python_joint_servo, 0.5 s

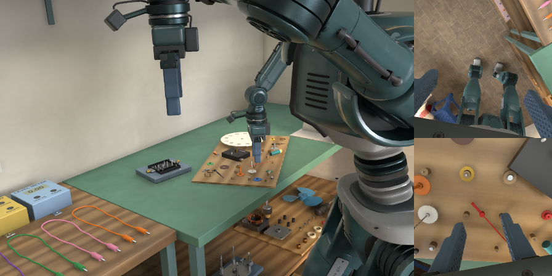R joints 44 111 -96 119 77 -38 13, 169 -506 44, 1 -1 -100, -1 -100 1, 45. L joints 126 38 -98 105 -59 97 -114, 392 141 410, 0 0 -100, 0 -100 0, 110. Torso joints 447. Base. Camera 352 837 571, -1 -95 -32, -100 3 -5
right.servo_j([0.760, 1.943, -1.681, 2.075, 1.348, -0.667, 0.233])
right.gripper.move(0.045)
left.servo_j([2.205, 0.668, -1.714, 1.829, -1.027, 1.692, -1.982])
left.gripper.move(0.110)
torso.move(0.447)
base.move(0.000, 0.000, 0.000)

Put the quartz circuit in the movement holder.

right.servo_j([0.716, 2.012, -1.608, 2.144, 1.394, -0.685, -0.554])
right.gripper.move(0.025)
left.servo_j([2.206, 0.667, -1.713, 1.828, -1.026, 1.693, -1.983])
